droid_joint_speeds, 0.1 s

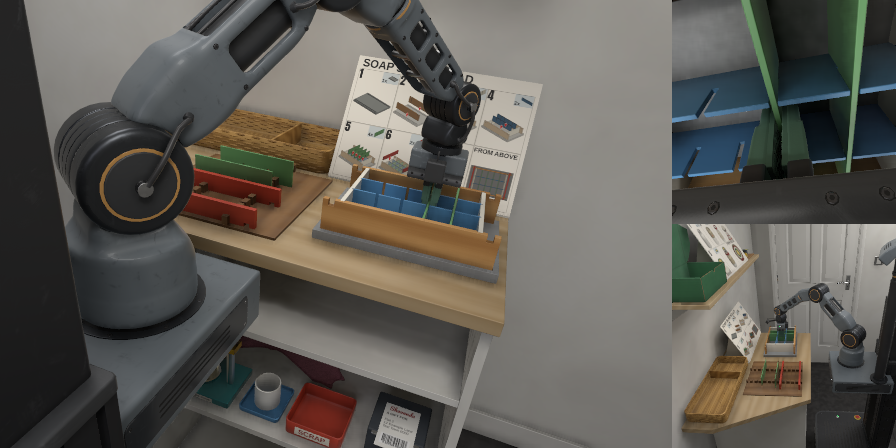R joints 33 41 86 0 53 -34, 499 -286 73, 1 0 -100, 2 -100 0, 3. Torso joints 505. Base. Camera -315 -343 415, 86 24 -46, 32 -94 11

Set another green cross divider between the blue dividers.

[0.00, 0.01, -0.01, -0.01, 0.01, 0.01, 0.82, 0.000, 0.000, 0.000, 0.00]
